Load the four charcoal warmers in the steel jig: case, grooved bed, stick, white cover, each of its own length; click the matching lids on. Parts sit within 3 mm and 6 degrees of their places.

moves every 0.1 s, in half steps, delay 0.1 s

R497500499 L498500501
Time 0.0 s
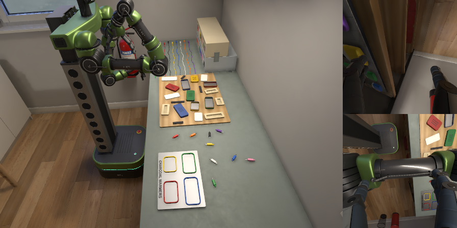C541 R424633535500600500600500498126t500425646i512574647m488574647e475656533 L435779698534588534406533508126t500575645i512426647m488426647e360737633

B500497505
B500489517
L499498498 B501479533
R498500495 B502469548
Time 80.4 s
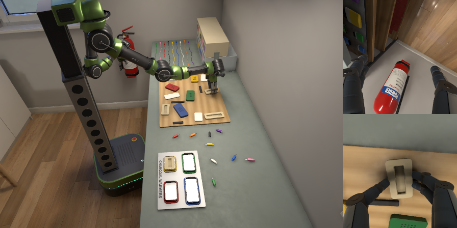C541 R558731568500600500521500402043t500471644i512531646m488531646e478665530 L394736682518588545411533470126t500575645i512426647m488426647e351694592

R497486499t500518495i500482496m500483496
R497478499t500517496i500484497m500485497
R495470493500502500500t500516496i500486497m500487497
R491460480500506500500t500514497i500487497
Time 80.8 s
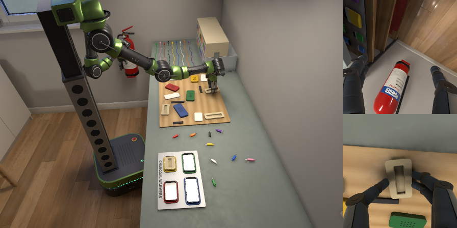C541 R558728568500600500521500402043t500470644i512530646m488530646e478665530 L394736682518588545411533470126t500575645i512426647m488426647e351694592

R481454454500512500500t500513497i500488497m500488498
R468454422500522500500m500489498
R455460389500530500500t500513498i500489498
R444472358500538500500t500512498m500490498
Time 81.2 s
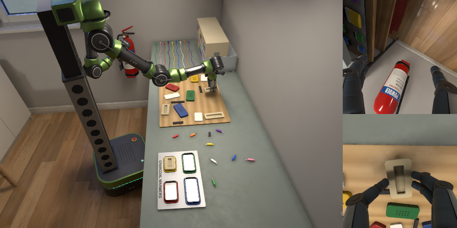C541 R555722561500600500513500401044t500470644i512530646m488530646e474670527 L394736682518588544411533470126t500575645i512426647m488426647e351694592

R438480340500544500500i500490498
R434484330500546500500t500511497m500491498
R434486328500548500500t500510498i500491498
R434488328500548500500m500492498
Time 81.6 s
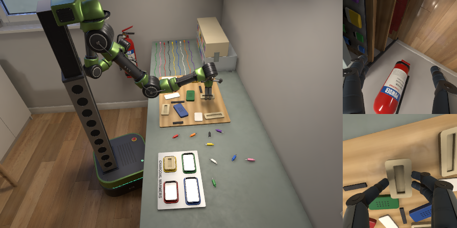C541 R546719535501600500489500401044t500469645i512530646m488530646e461682516 L394736682518588545411533470126t500575645i512426647m488426647e351694592

R432490329498548501500i500492498
R432490329498548501500
R434490328499548503500
R434492328499546503500
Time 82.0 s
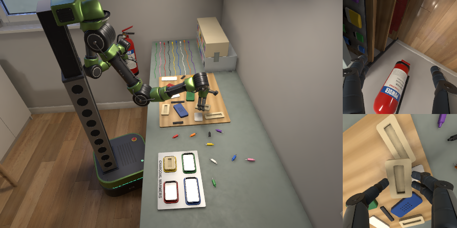C541 R536717508501600500463501407044t500469645i512531646m488531646e449689507 L394736682518588545411533470126t500575645i512426647m488426647e351694592

R434494328499546503500
R434498328498548501500t500511497i500490498m500491498
R434498328498548501500
R434500328498548501500
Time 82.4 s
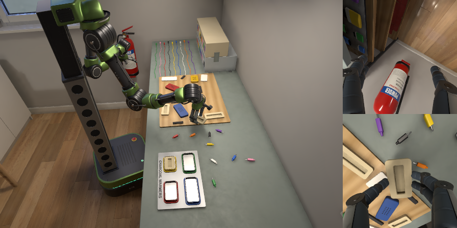C541 R525717480500600500440500420044t500469645i512531646m488531646e442691499 L394736682518588545411533470126t500575645i512426647m488426647e351694592

R432500329498548501500
R432502329498548501500t500512497i500489498m500490498
R432504329498546501500t500513497
R434506328498546501500m500489498
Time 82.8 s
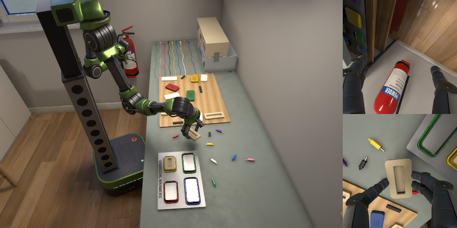C541 R514717449500600500419500441044t500469645i512531646m488531646e437691490 L394736682518588545411533470126t500575645i512426647m488426647e351694592

R434508328498546501500
R434508328498548501500
R432512329498548501500
R432518329497548499500
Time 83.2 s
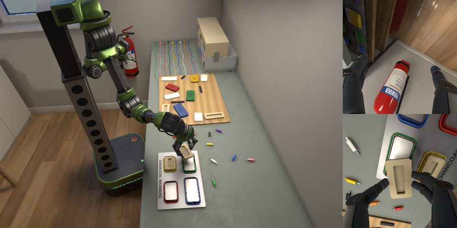C541 R505719424499600501408500461044t500470645i512531646m488530646e436688482 L394736682518588545411533470126t500575645i512426647m488426647e351694592

R434522337497546499500
R441524349497542499500t500512498i500490498m500490498
R450522374498536501500
R459516400498528501500
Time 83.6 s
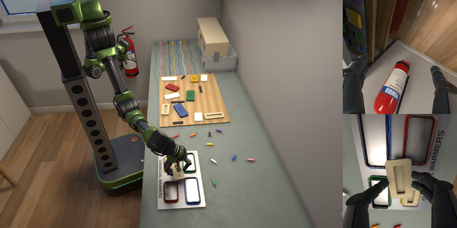C541 R495723398500600501401500485044t500469645i512531646m488530646e435683470 L394736682518588545411533470126t500575645i512426647m488426647e351694592

R471508432498518501500
R484502461t500511497i500491498m500491498
Rt500510498
R497498497m500492499
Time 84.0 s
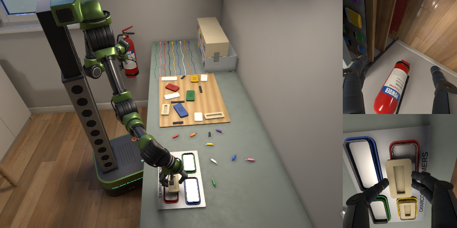C541 R491724387499600500400499496044t500469645i512531646m488531646e435679462 L394736682518588545411533470126t500575645i512426647m488426647e351694592

Rt500509498
Ri500492499
hold
hold
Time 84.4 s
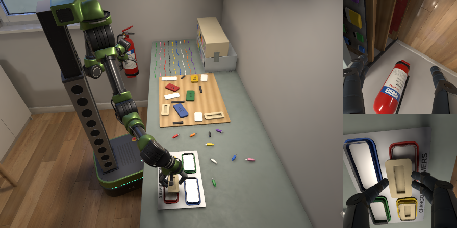C541 R490724387499600500400499496044t500469645i512531646m488531646e435679462 L394736682518588545411533470126t500575645i512426647m488426647e351694592

hold
R499498503m500492498
R499498503500502500500t500508498m500493498
hold
Rm500493499
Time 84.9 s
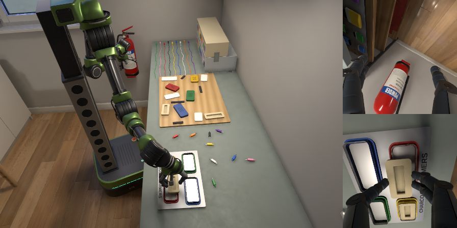C541 R491724387499600500400499496044t500469645i512531647m488531646e435679462 L394736682518588545411533470126t500575645i512426647m488426647e351694592

Rt500510498m500492499
Rt500511498i500491498m500491499
R497498499m500491498
R491498488498500501500
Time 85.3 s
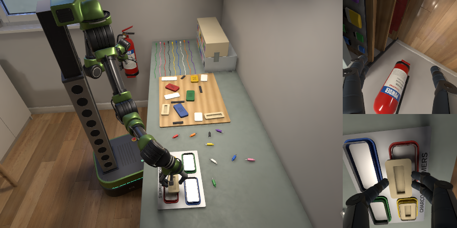C541 R491724387499600500400499496044t500469645i512531647m488531646e435679462 L394736682518588545411533470126t500575645i512426647m488426647e351694592

R483500476t500510498m500492498
R478502470t500509498i500492498
R479504471498500501500
R487508481
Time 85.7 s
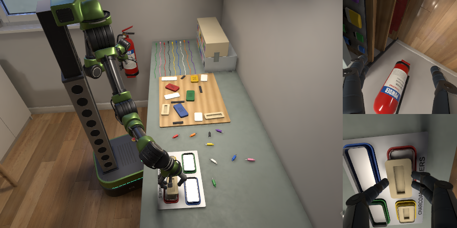C541 R489725384499600499400499496044t500469645i512530647m488530646e434678461 L394736682518588545411533470126t500575645i512426647m488426647e351694592

R493510492
R497512499
R498510501t500510498
R499510503
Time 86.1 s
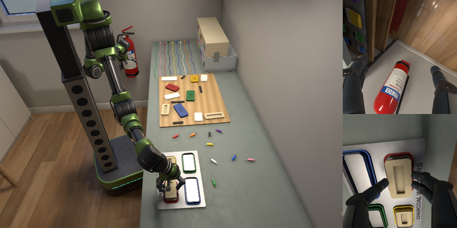C541 R487726381499600499400499496044t500469645i512530646m488530646e434677459 L394736682518588545411533470126t500575645i512426647m488426647e351694592

hold
hold
R498500501
hold
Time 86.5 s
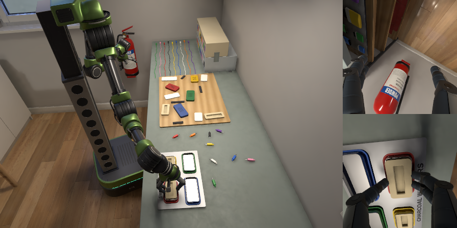C541 R487728381499600499400499496044t500469645i512530646m488530646e434677459 L394736682518588545411533470126t500575645i512426647m488426647e351694592

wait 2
Rt500505499i500496499m500496499
R498500501t500501500i500499500m500500501
Rt500498500i500501500m500501500
Rt500497500i500503500m500502500
Rt500496500i500504500m500503500
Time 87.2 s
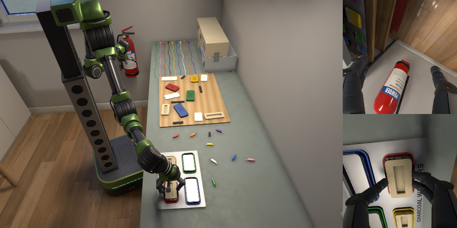C541 R487728381499600499400499496048t500467645i512532646m488532647e434677459 L394736682518588545411533470126t500575645i512426647m488426647e351694592

Rt500495500i500505500m500505500
R499494503
R501488502497498499500i500502500
R506470504492490501500m500501500
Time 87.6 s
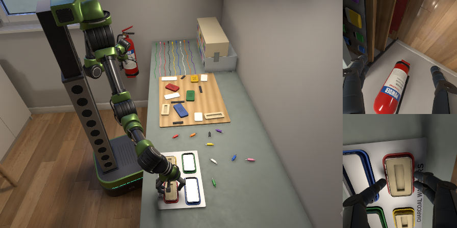C541 R487728381499600499400499496057t500462645i512537646m488537647e434677459 L394736682518588545411533470126t500575645i512426647m488426647e351694592

R518452508482478502500
R538436518466454506500
R562428531451430507500
R584432550440404509500
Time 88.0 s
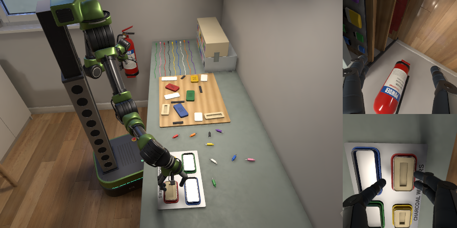C541 R491721382498599487402496481057t500462645i512537646m488537647e435678461 L394736682518588545411533470126t500575645i512426647m488426647e351694592

R599442568434386511500
R607456591432374512500
R612466608434370511500
R606476629438368510500
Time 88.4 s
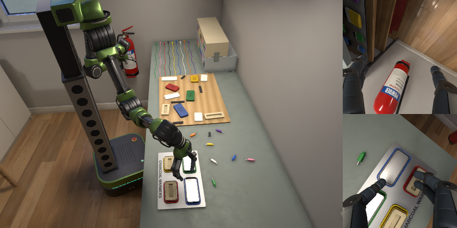C541 R507712392512588454431474432057t500462645i512537646m488537647e439682471 L394736682518588545411533470126t500575645i512426647m488426647e351694592

R599484645443368508500
R588490655450372508500
R576494664455376506500
R561498669459380504500
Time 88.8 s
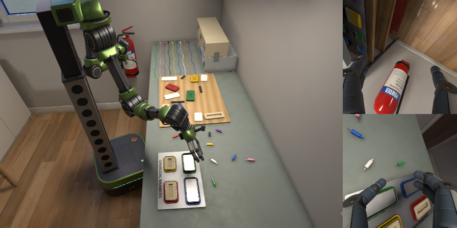C541 R526709418549572450498444417057t500462645i512537646m488537647e439689486 L394736682518588545411533470126t500575645i512426647m488426647e351694592

R548502674463384503500
R534502677464386500500
R524504678466388500500
R510504679467388497500
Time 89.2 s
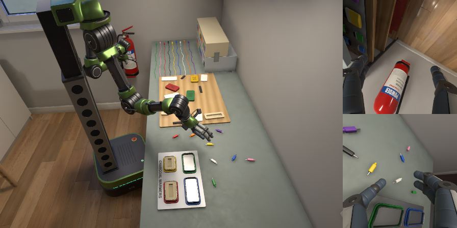C541 R533709443570565472540431440057t500462645i512537646m488537647e436692493 L394736682518588545411533470126t500575645i512426647m488426647e351694592

R500504681468388495500
R486504679468388493500
R475502677465386491500
R462500676464384488500
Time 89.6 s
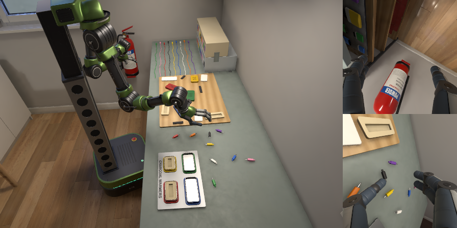C541 R534710473579561508561422487057t500462645i512537646m488537647e430695502 L394736682518588545411533470126t500575645i512426647m488426647e351694592

R448500672460380485500
R433500667457376482500
R422498660454372478500
R411496647449368476500
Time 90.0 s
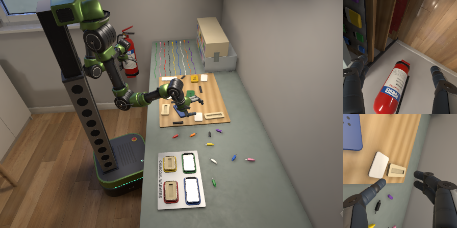C541 R524710505563561547539422549057t500462645i512537646m488537647e420697510 L394736682518588545411533470126t500575645i512426647m488426647e351694592

R401494632446366473500
R395496610440366471500
R392498590439366471500
R393504564432368471500
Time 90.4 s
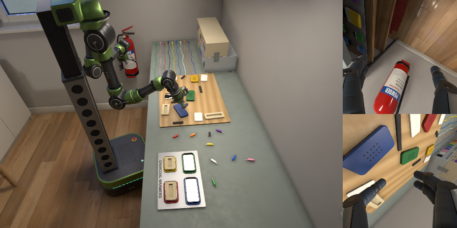C541 R509710523536570562487438578057t500462645i512537646m488537647e412698512 L394736682518588545411533470126t500575645i512426647m488426647e351694592

R394510543428370473500
R399528520425372474500
R403544503423376477500
R414552486425384480500
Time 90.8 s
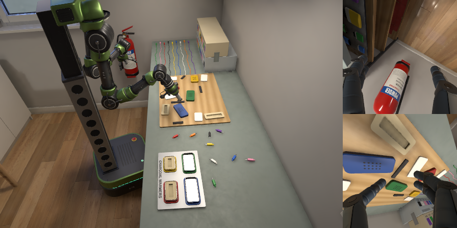C541 R492713530507589544426475562057t500462645i512537646m488537647e400698513 L394736682518588545411533470126t500575645i512426647m488426647e351694592

R427548475431396485500
R443532472441416490500
R459518474453438494500
R475508484471462496500
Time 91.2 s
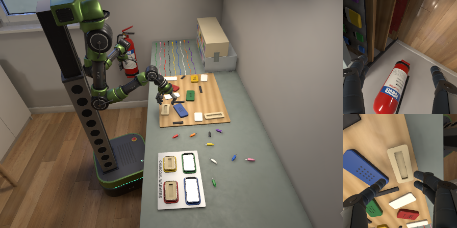C541 R480720526499600509402498517057t500462645i512537646m488537647e385695509 L394736682518588545411533470126t500575645i512426647m488426647e351694592

hold
hold
hold
hold
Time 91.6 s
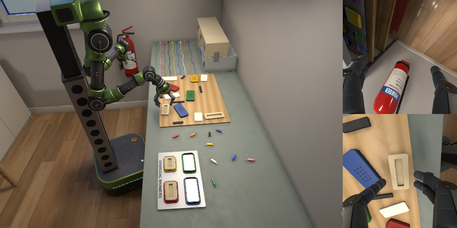C541 R478721524500600500400500506057t500462645i512537646m488537647e381694507 L394736682518588545411533470126t500575645i512426647m488426647e351694592

hold
hold
R497500499
hold
hold
R499500498
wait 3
R500520500
R501540502
R501550502
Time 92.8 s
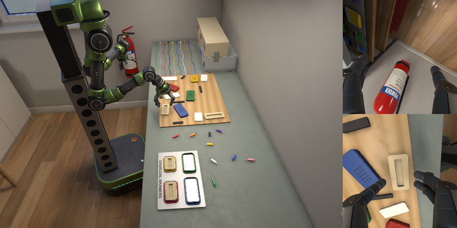C541 R478721524500600500400500506057t500462645i512537646m488537647e381694507 L394736682518588545411533470126t500575645i512426647m488426647e351694592

R501548502500498500500
R501536502
R500526500
hold
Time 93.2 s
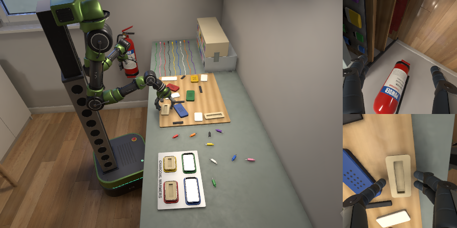C541 R478730524500600500400500505057t500462645i512537646m488537647e379693506 L394736682518588545411533470126t500575645i512426647m488426647e351694592

hold
R498502501
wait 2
Rt500504500i500496500m500496500
Rt500505500i500495500m500495500
